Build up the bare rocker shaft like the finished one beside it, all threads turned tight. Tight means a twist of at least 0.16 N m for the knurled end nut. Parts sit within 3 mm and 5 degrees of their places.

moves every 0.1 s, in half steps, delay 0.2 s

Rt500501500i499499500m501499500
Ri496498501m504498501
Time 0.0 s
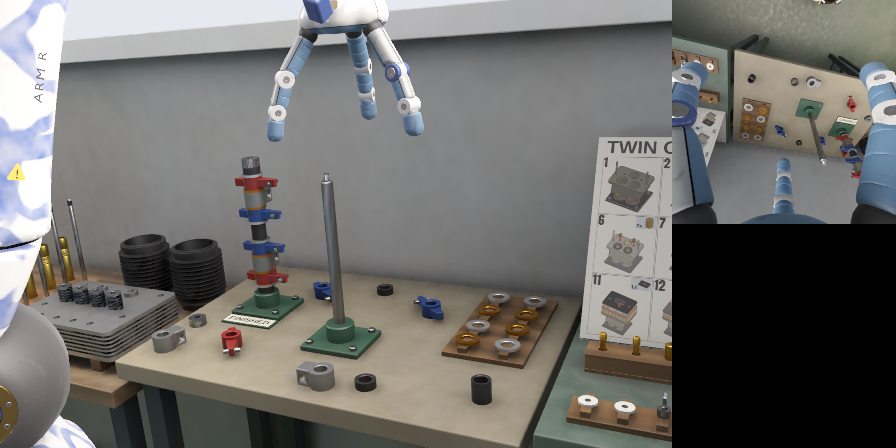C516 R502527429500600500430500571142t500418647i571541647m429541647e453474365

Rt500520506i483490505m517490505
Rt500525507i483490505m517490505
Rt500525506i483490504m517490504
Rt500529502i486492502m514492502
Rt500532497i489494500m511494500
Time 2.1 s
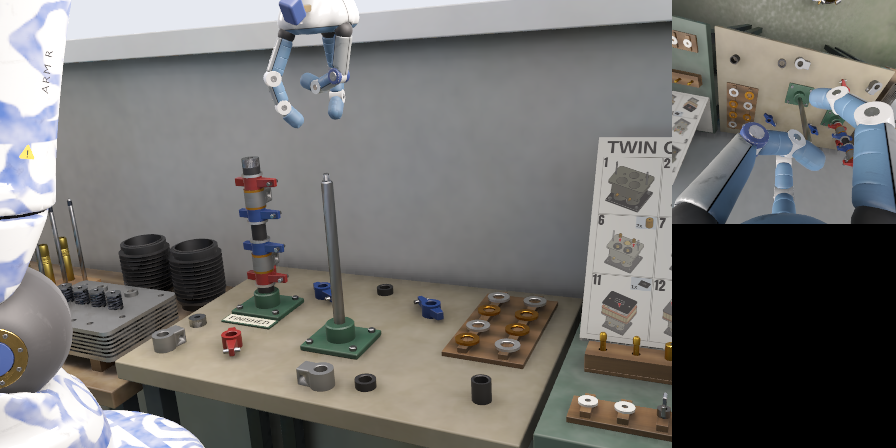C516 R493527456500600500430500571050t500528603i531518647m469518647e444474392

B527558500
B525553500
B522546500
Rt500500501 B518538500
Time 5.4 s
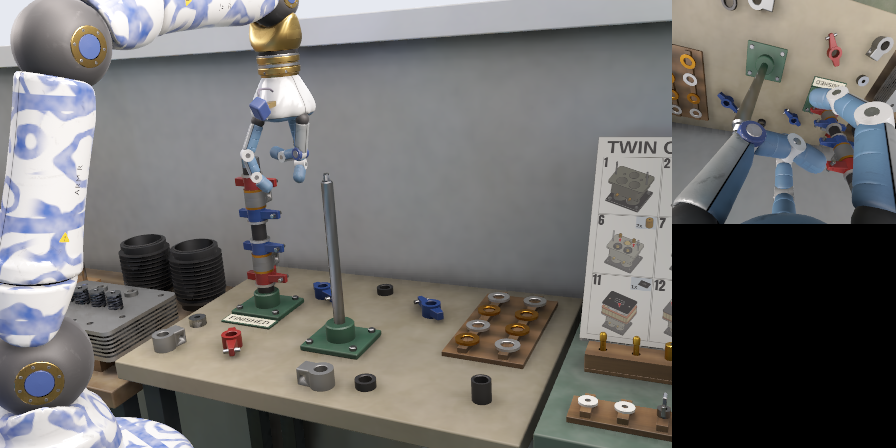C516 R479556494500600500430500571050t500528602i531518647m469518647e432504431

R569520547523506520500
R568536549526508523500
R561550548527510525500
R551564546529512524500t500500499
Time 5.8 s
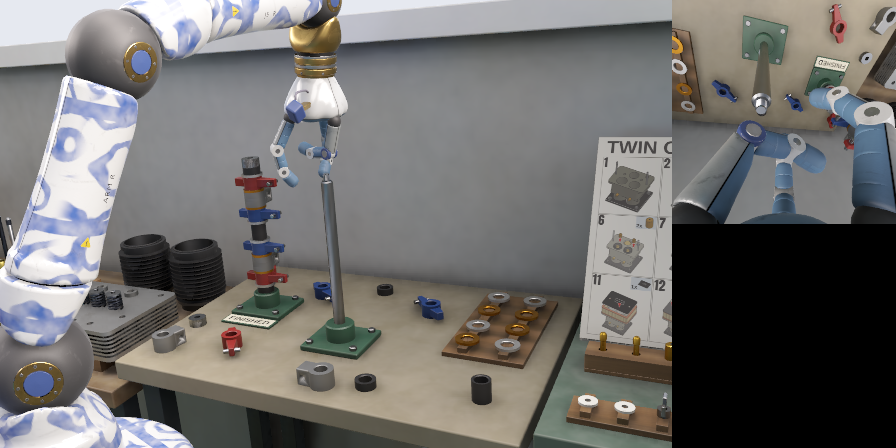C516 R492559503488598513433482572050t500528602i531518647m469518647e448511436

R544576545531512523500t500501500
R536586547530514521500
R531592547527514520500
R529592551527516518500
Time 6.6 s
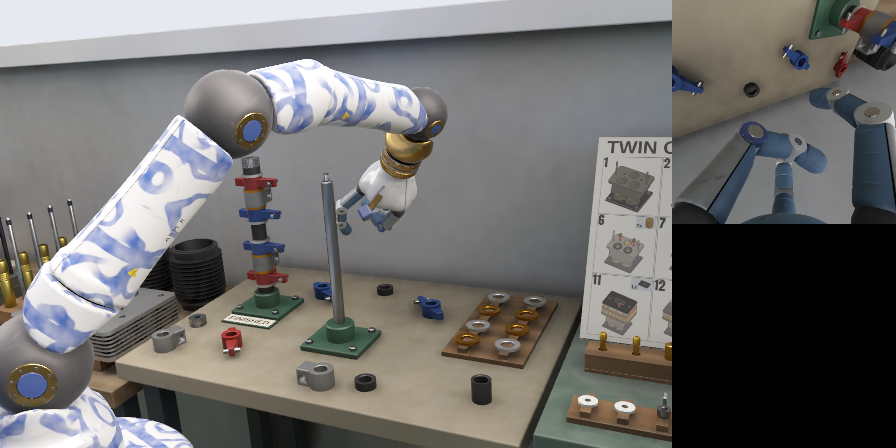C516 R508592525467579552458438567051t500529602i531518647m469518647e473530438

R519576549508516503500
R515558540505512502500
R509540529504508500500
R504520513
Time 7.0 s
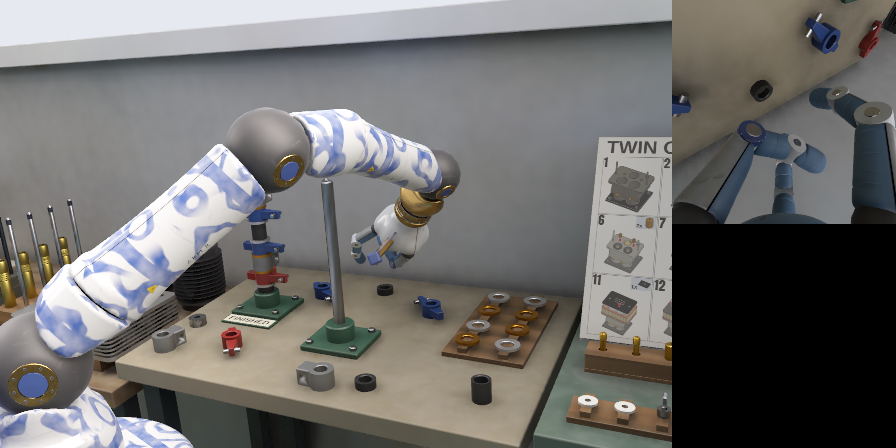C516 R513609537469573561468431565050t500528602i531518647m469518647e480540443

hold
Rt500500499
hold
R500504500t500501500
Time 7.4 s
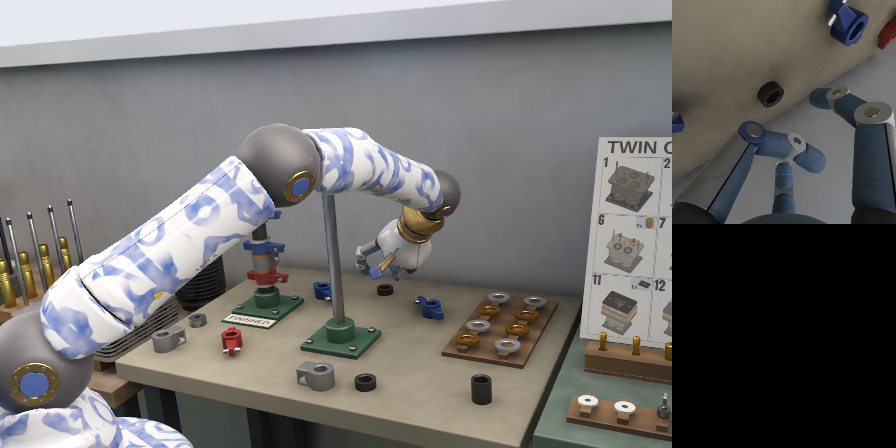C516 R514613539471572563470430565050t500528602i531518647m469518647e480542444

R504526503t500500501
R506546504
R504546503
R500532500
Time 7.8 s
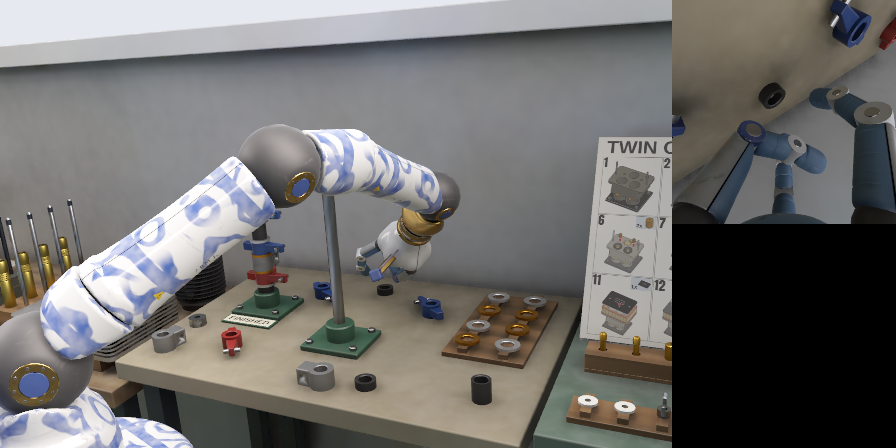C516 R515616540471572563470430565051t500528602i531518647m469518647e482545444

R500516500t500500499
hold
hold
hold
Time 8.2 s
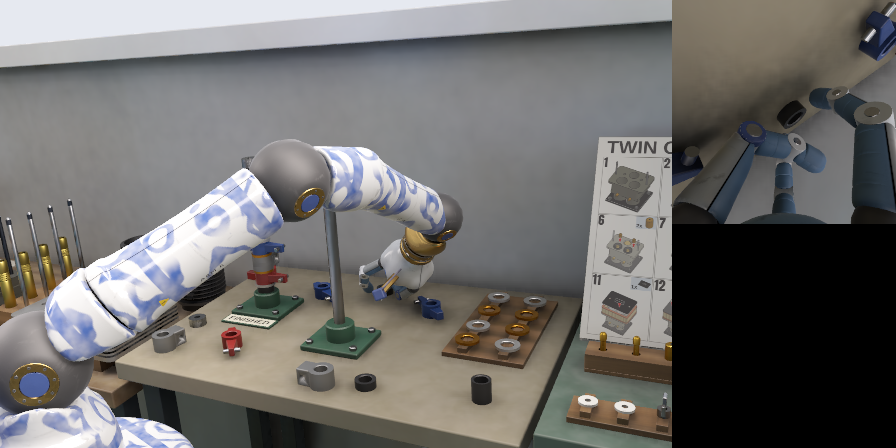C516 R515622540471572563470430565050t500528602i531518647m469518647e483547445

Rt500500501i496498501m504498501
Ri497498501m503498501
Ri497498501m503498501
Rt500500499i497498501m503498501
Rt500500499i497498501m503498501
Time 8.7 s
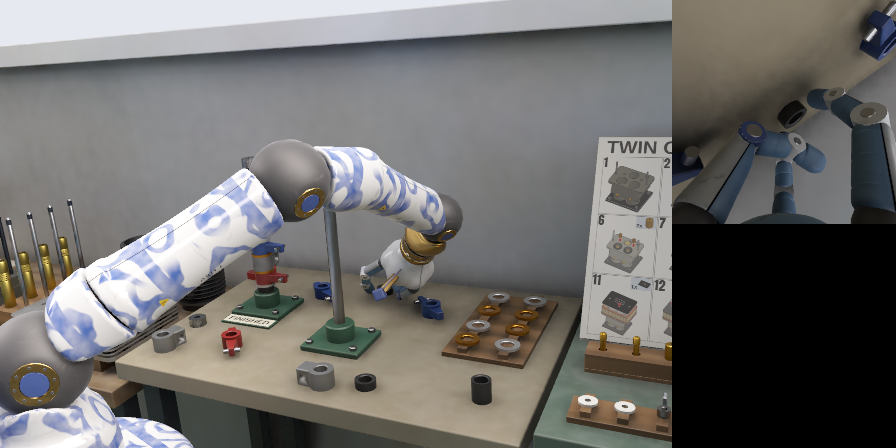C516 R515622540471572563469430565046t500528603i528516648m472516648e483547445

Rt500501500i496498501m504498501
Rt500500501i495497500m505497500
Ri494497499m505497499
Ri494497499m506497499
Ri494497499m506497499
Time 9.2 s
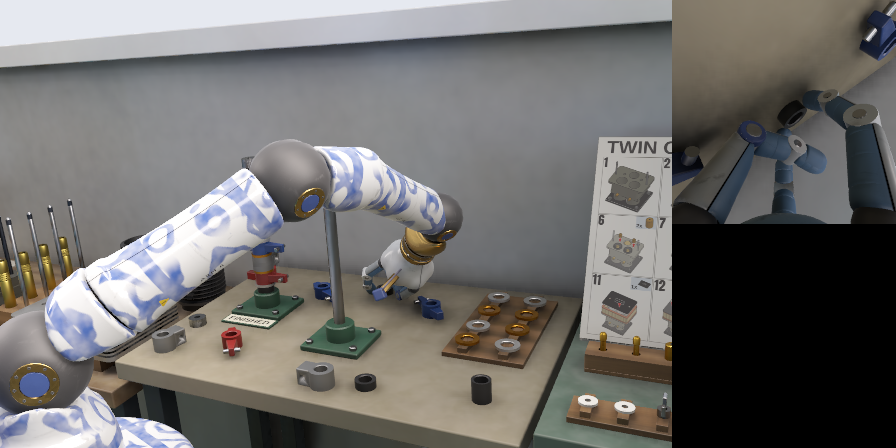C516 R515622540471572563469430565040t500529603i524514648m476514648e483547445

Rt500500499i494497499
Rm506497499
R499498498
R498480487497500499500
R496458478495500498500
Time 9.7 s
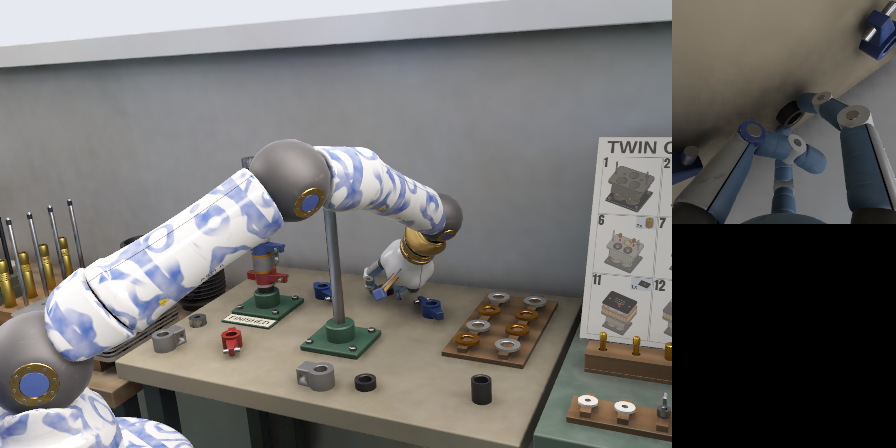C516 R515622540471572563469430565034t500528602i521511648m479511649e483546445

R495434467495498498500m505500498
R495418458495496498500
R495408452495496498500
R492406451495496498500
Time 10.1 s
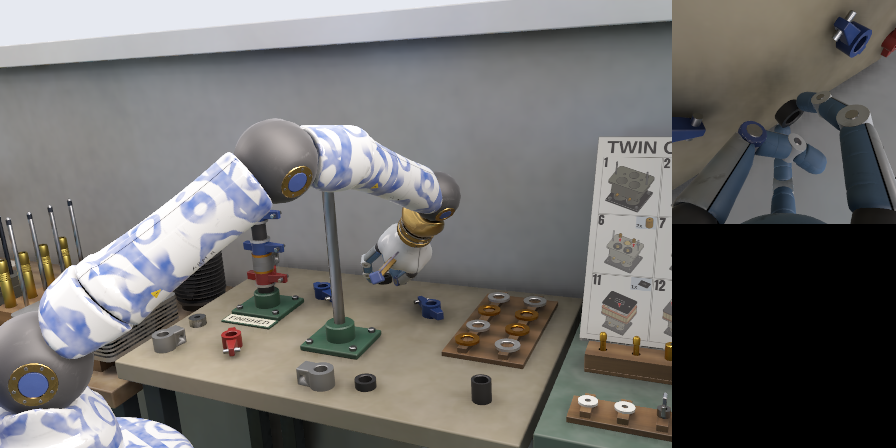C516 R514609533471574560468433567034t500528602i521510648m479510648e479537440

R488404452
R485404454497500499500
R478404455497502499500
R475404457498504501500
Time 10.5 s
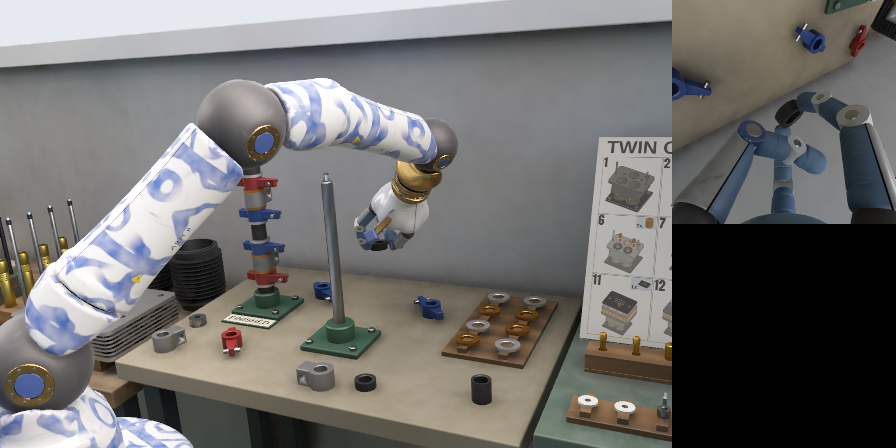C516 R511590523472577558466436569034t500528602i521510648m479510648e470525433

R471404458500506500500
R468406457501508502500
R463408456504510503500
R460410455504512503500
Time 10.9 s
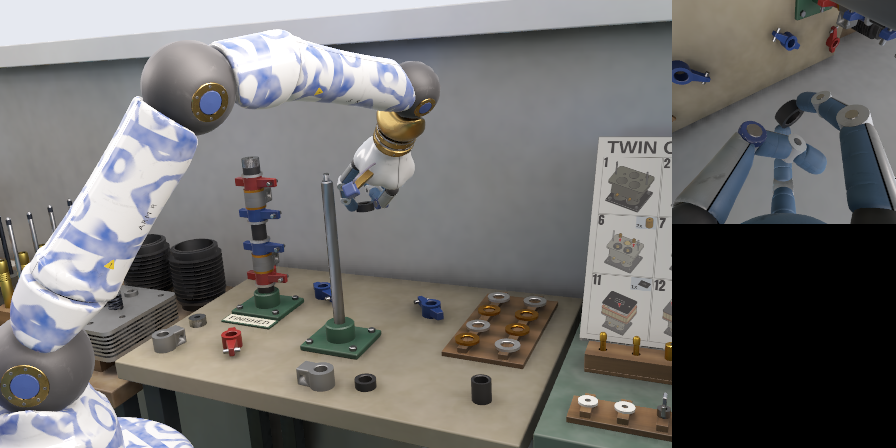C516 R505570514475577559469436570034t500528602i521510648m479510648e458514427

R459418451506512504500
R461430446509512505500
R468452442509510505500
R475476443509508505500
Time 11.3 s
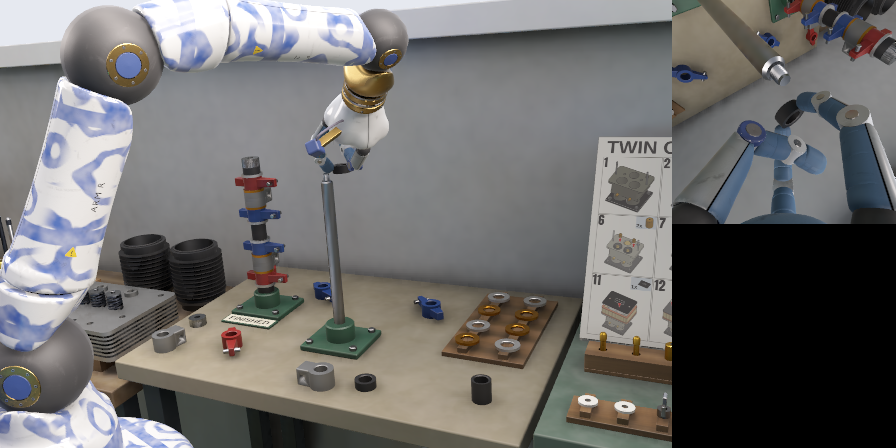C516 R497553504480574565477432570034t500528602i521510648m479510648e441505421

R486498453508506503500
R493508463505504502500
R497508479
hold
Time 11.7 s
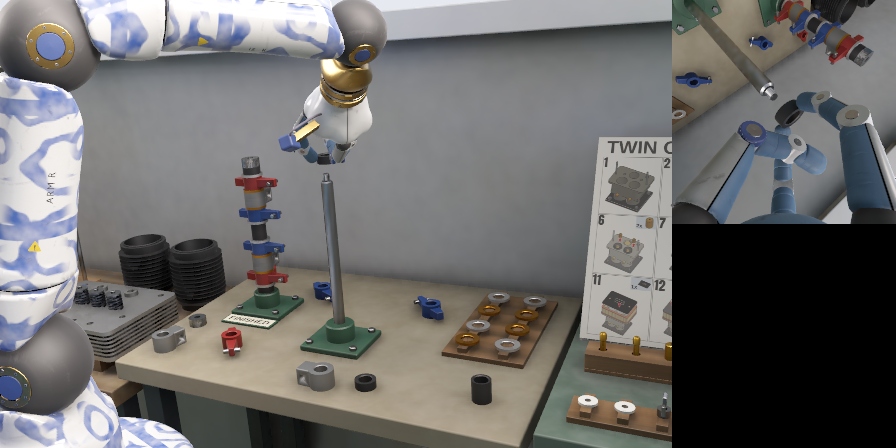C516 R493551494482570570482428567034t500528602i521510648m479510648e430502419

hold
hold
R499510498499500503500
R497520499497500504500
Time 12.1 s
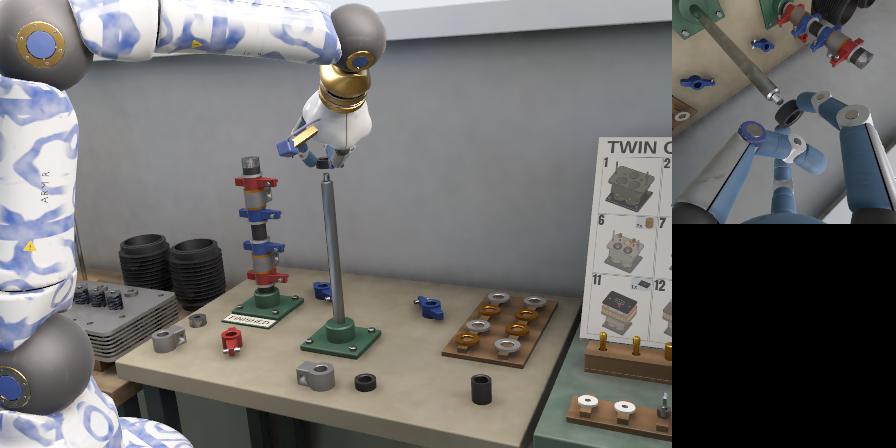C516 R493551493482569570482428567034t500528602i521510648m479510648e430502419

R497524499496500502500
R500520500
R500514500
R500510500
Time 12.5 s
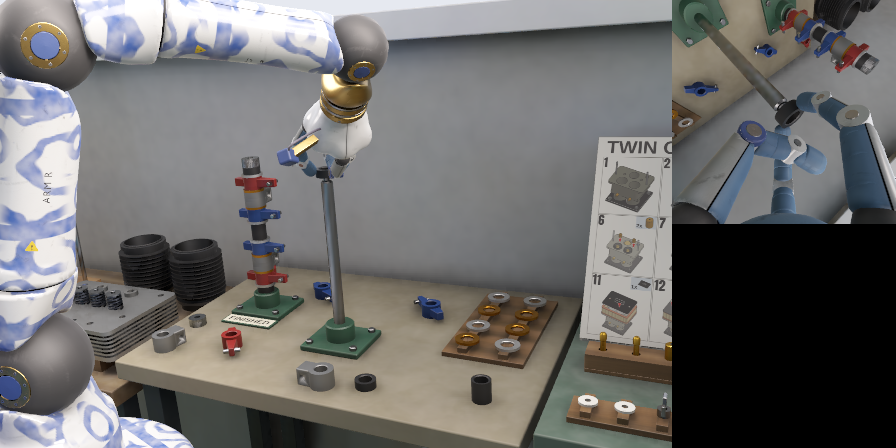C516 R493556493481570568483429568034t500528602i521510648m479510648e431502419

hold
R500502500
hold
hold
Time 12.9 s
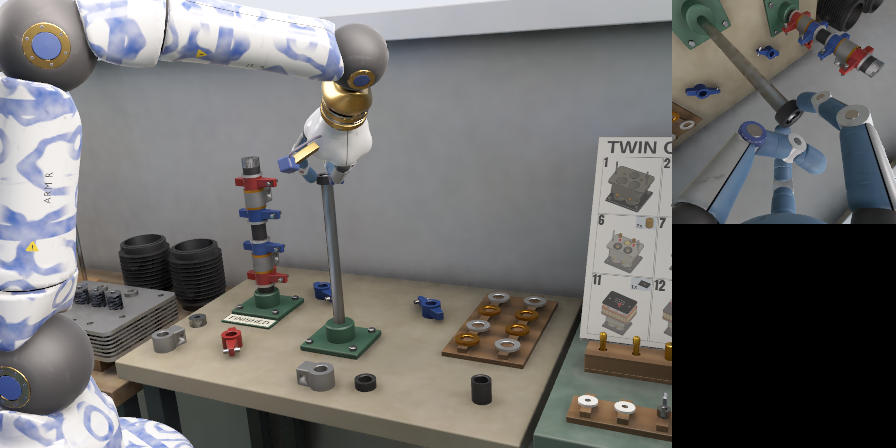C516 R493557493481570568483429568034t500528602i521510648m479510648e431502419

R500504500
R500510500
R500518500
R500528500
R499546498
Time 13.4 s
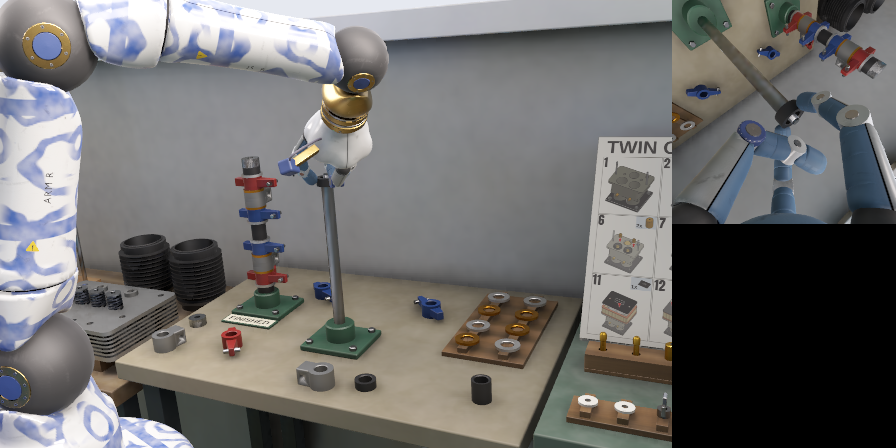C516 R493559493481570568483429568034t500528602i521510648m479510648e431502419

R499560498
R499572498
R500580500
R500586500
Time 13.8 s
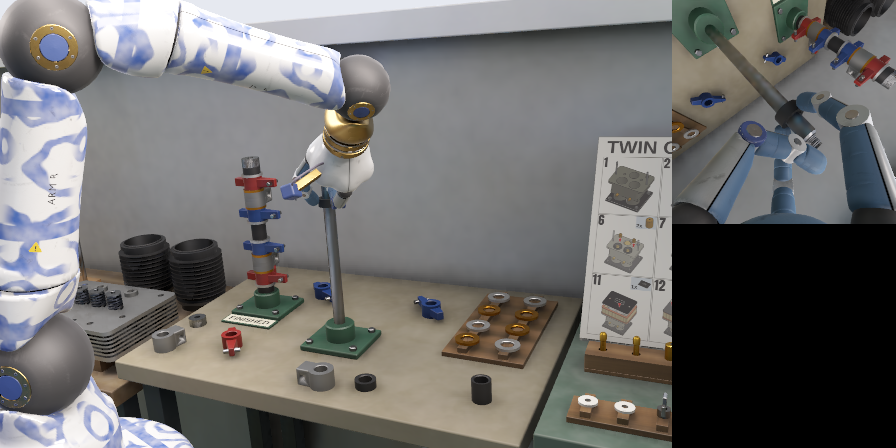C516 R493569493481570569483429568034t500528602i521510648m479510648e434503418

R499586498
R497586499
R497584499
R497584499
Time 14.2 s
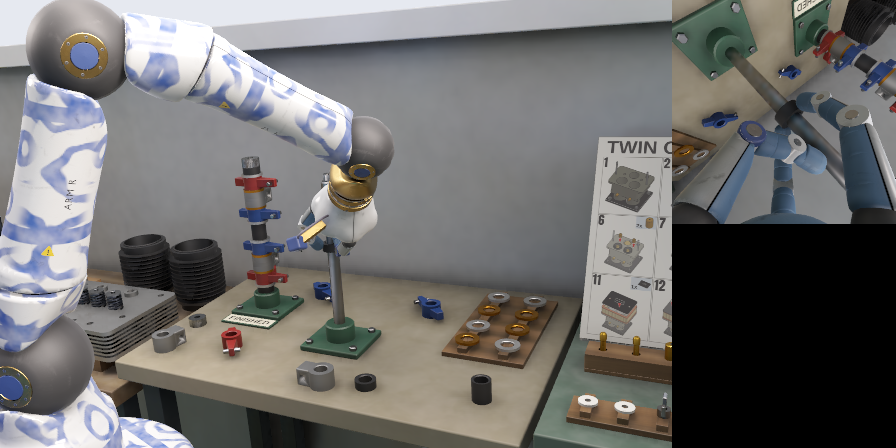C516 R493587493481570569483429568034t500528602i521510648m479510648e443506418

R499580498
R500570500
R497556499
R497538499
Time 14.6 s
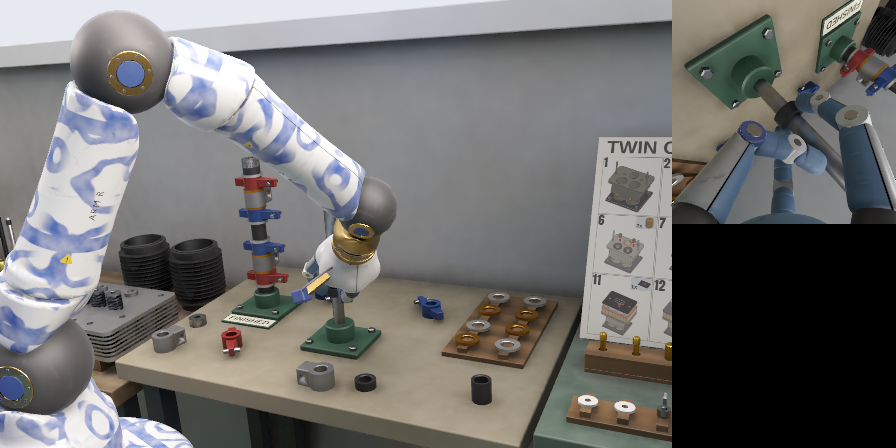C516 R493605493481570569483429568034t500528602i520510648m478511648e453510416

R497522499
R500510500
hold
hold
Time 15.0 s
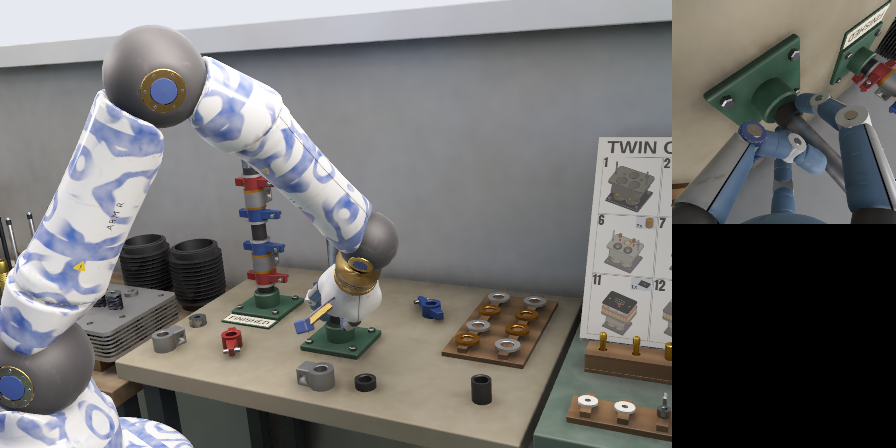C516 R493613493481570569483429568034t500528602i519510648m478511648e457513416

Rt500500501
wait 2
Ri503502499m496502499
Rm497502499
Rt500500499i503502499m497502499
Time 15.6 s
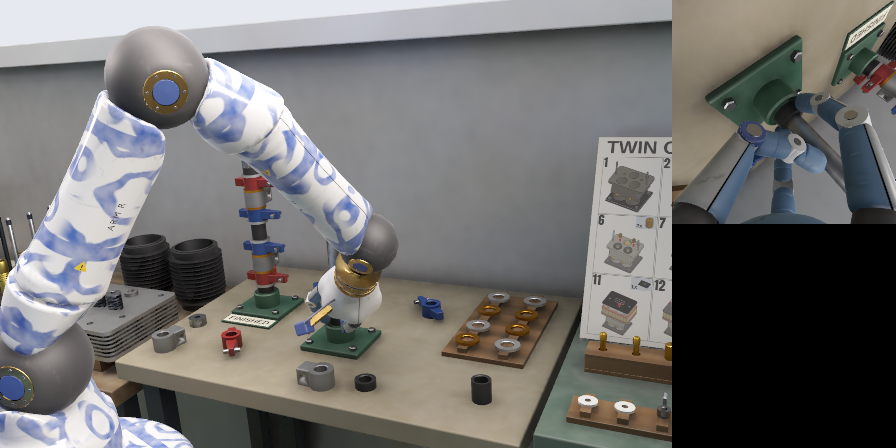C516 R493613493481570569483429568034t500528603i520510648m478511648e457513416

Ri504503500m496503500
Ri504503500m496503500
Rm496504500
Rt500500501i503503500m496503500
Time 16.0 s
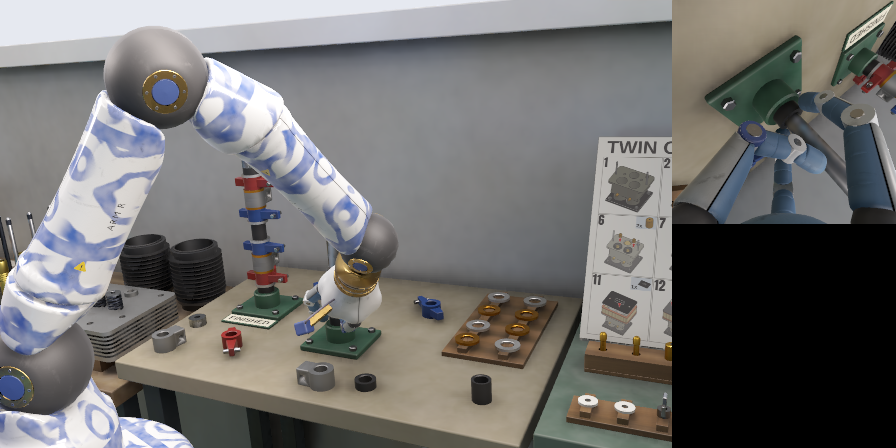C516 R493613493481570569483429568040t500528602i523512647m474513647e457513416

Ri504503499m497503499
hold
Rt500500499i504503499
Rt500500499i503502500
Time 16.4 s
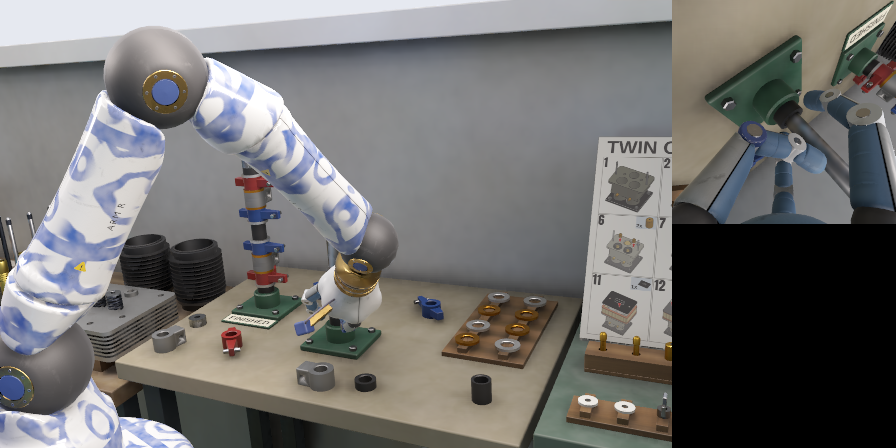C516 R493613493481570569483429568047t500528603i527516647m470517647e457513416

hold
R501498497
R508492480t500500501
R521486461503504501500
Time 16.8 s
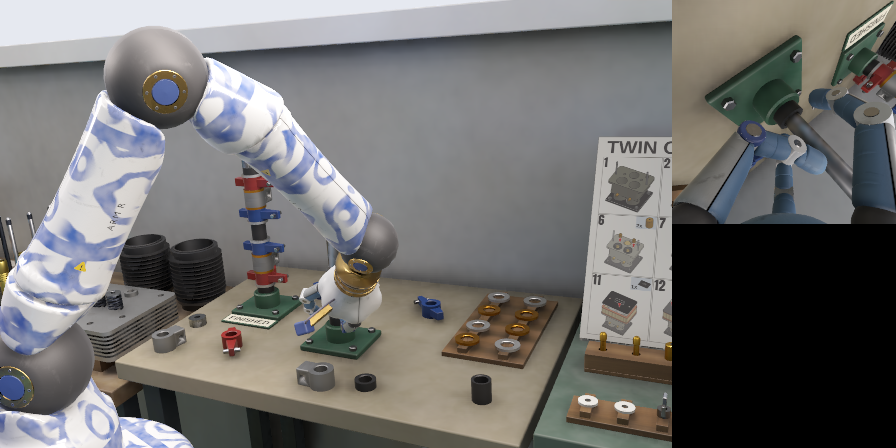C516 R493612492481570569483429568050t500528602i530518646m469518646e457513416

R545486450503508501500
R567490450503510501500t500500499
R587498456502514499500t500500499
R600504463499518498500t500499500
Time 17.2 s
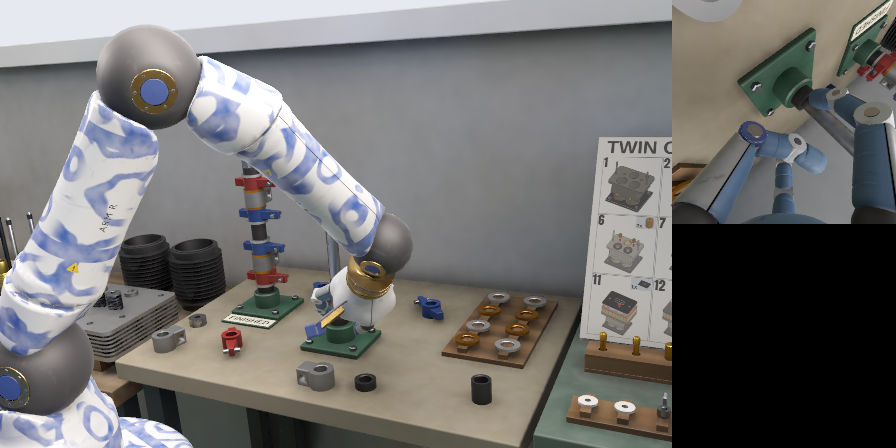C516 R502610483484569570487428568050t500528602i531518647m469518646e457513412

R608508470499520498500t500500501
R609508477499520498500
R609508477497520499500
R607506478496520497500
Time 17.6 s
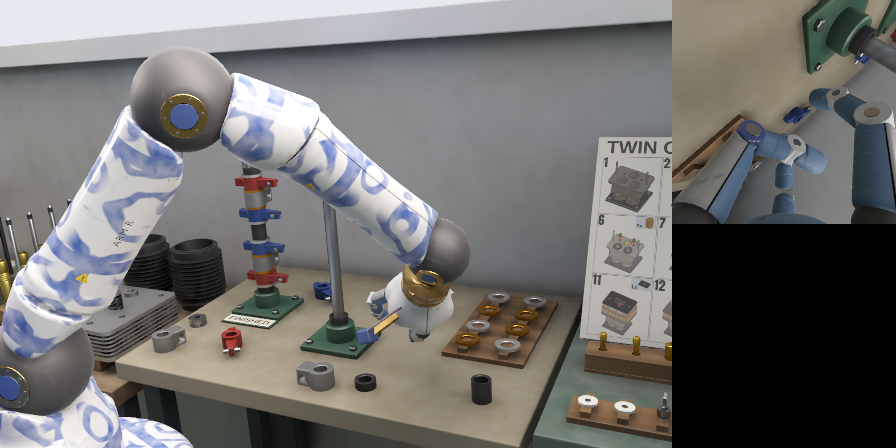C516 R524611476494569572495428569050t500528603i531518647m469518646e466520410

R601506480496518497500t500500499
R592506483496516497500
R571506486497514499500
R548502493497510499500
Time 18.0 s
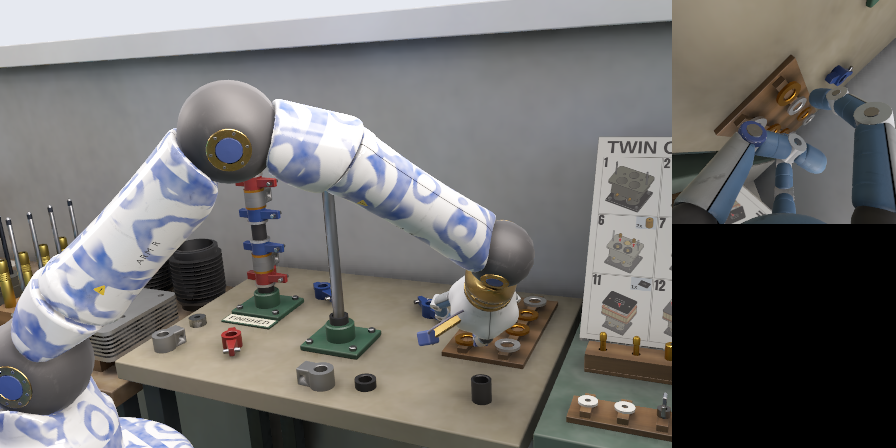C516 R545612471503571570503430571050t500528602i531518647m469518646e475528411

R525500497499506498500t500500501
hold
hold
Rt500500499
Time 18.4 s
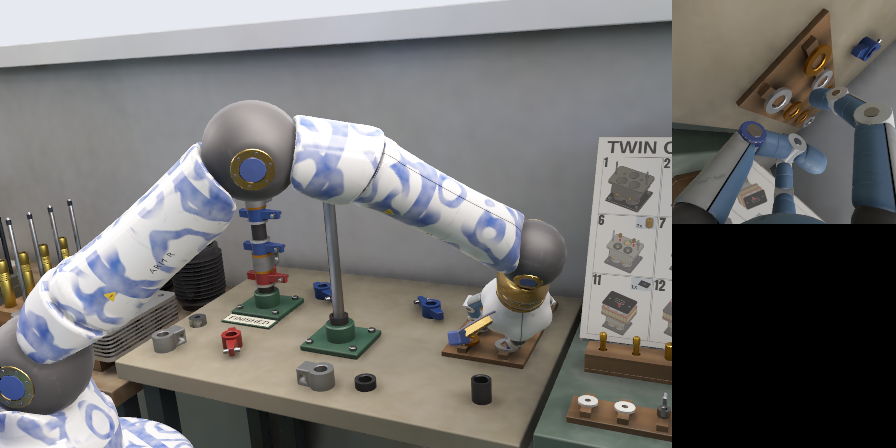C516 R552613470506572569506430572050t500528603i531518647m469518646e478531411

R500502500t500500499
R500518500
R500536500t500500501
R500536500t500500501
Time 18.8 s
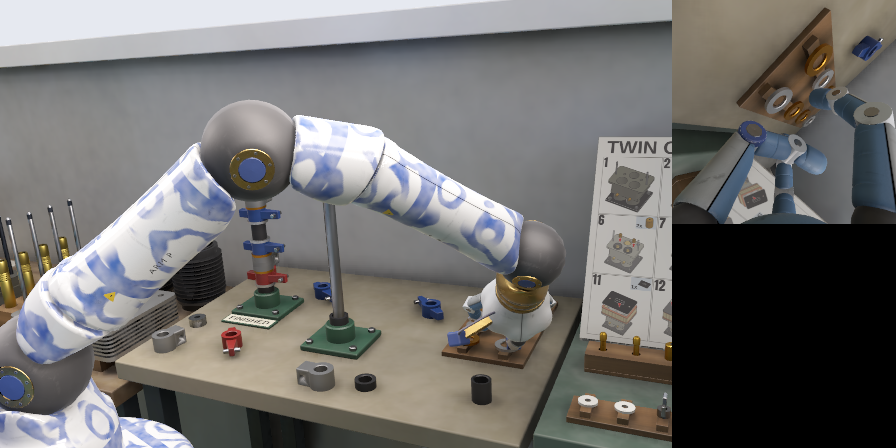C516 R552614470506572569506430572051t500529602i531518647m469518646e478532411

R500524500
R500512500
Rt500500499
hold
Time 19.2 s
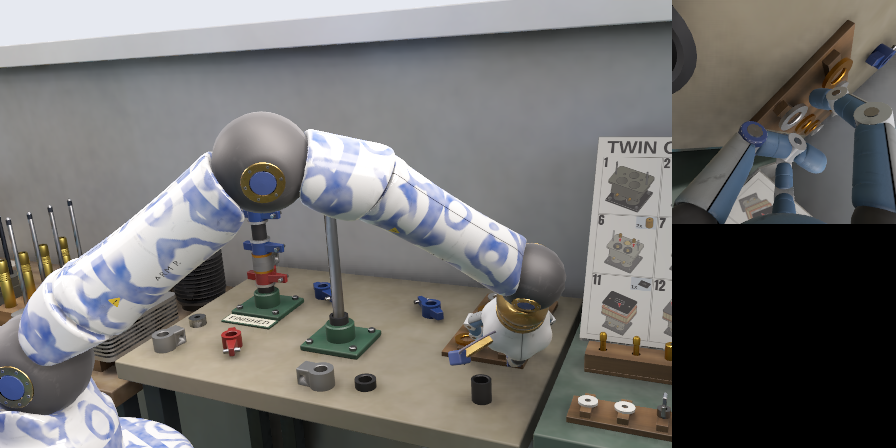C516 R552620470506572569506430571051t500529603i531518647m469518646e480534411

hold
Ri497498501m503498501
Rt500500501
Ri497498501
Ri496498500m504498500
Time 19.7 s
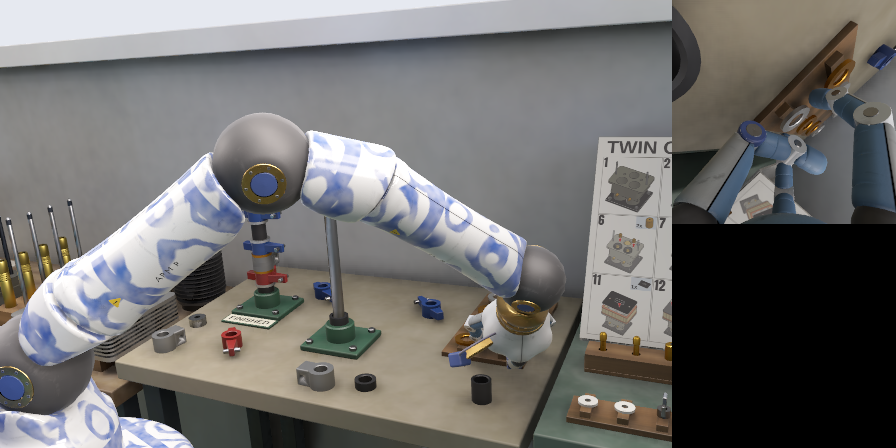C516 R552620470506572569506430572048t500528602i529517647m471517647e480534411

Rt500500499i495497500m504498500
Rt500500499i495497500m504498500
Rt500499500i495497500m504497500
Rt500500501i495497499m505497500
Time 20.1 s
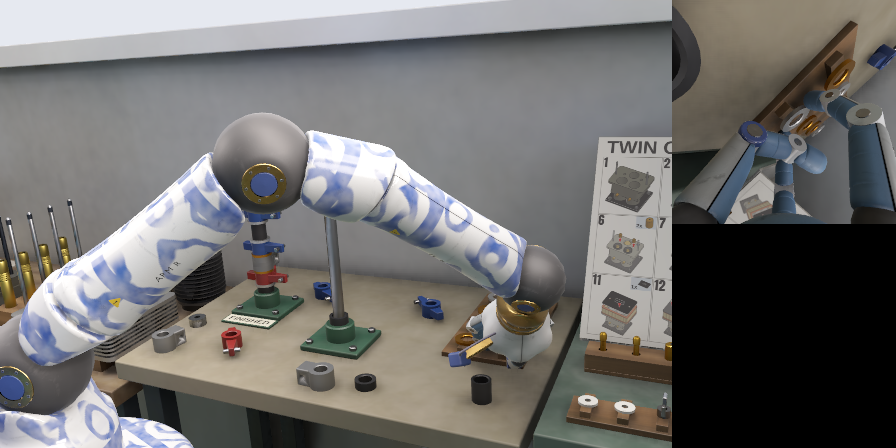C516 R552620470506572569506430572042t500529602i525514648m474515647e480534411

Ri494497498m505497499
Ri493497497m505498499
Ri492497498
Rt500500499i492498498
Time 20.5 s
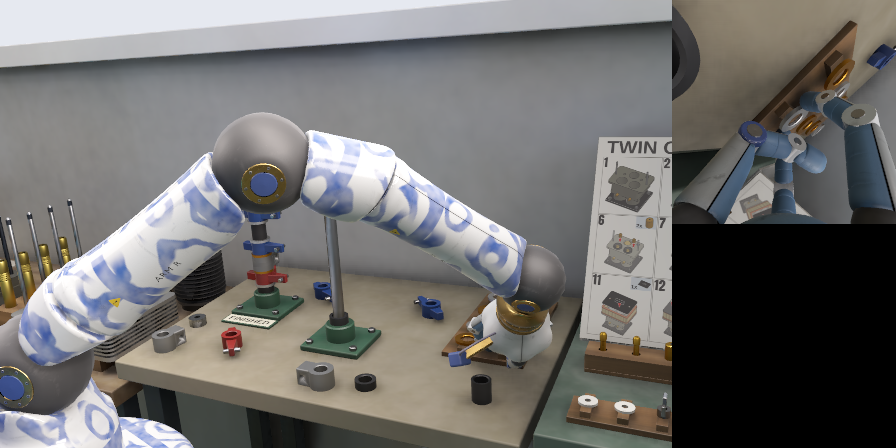C516 R552620470506572569506430571039t500528603i523512647m475513648e480534411

R498496501i492499498
R490476503498500501500i491500497
R479454503496500500500
R461428507496500500500
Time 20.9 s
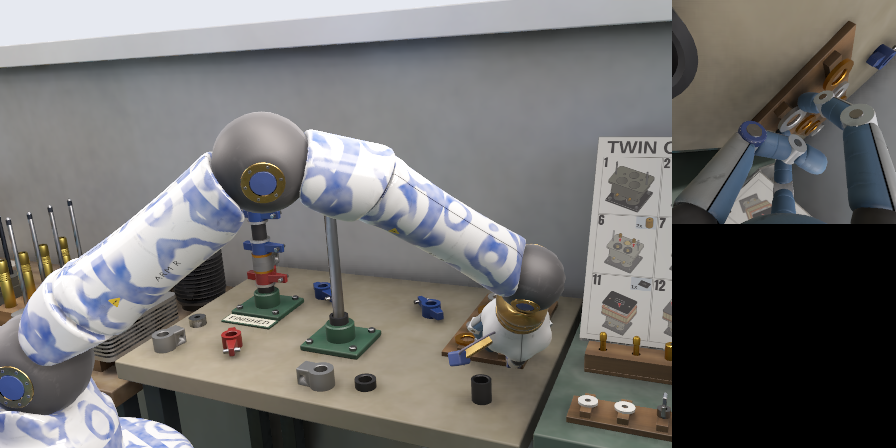C516 R551618470506572569507431572038t500529602i521511647m474513648e479533411

R450412511496500500500
R440406513496500502500
R436408515496500502500
R434410514496500502500
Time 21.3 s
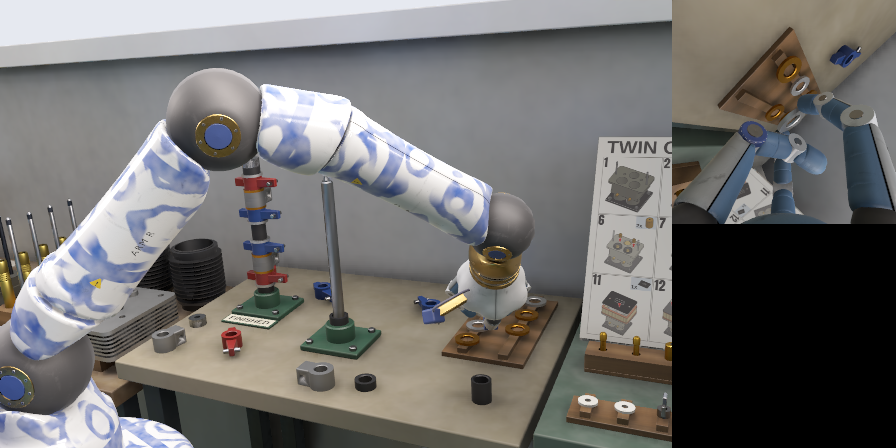C516 R542601472507574567507433574038t500529602i520512646m473513648e466520413

R432410515
R432410515
R430410516
R430412516503496501500
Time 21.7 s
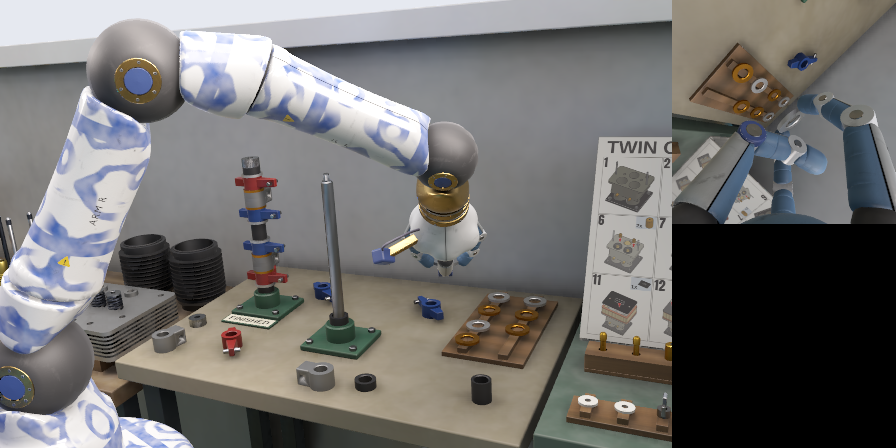C516 R527583475507575565507434575038t500529602i520512646m473513648e449508416

R428414517504496500500
R426414518504498500500
R425418520507498501500
R424426527507498501500
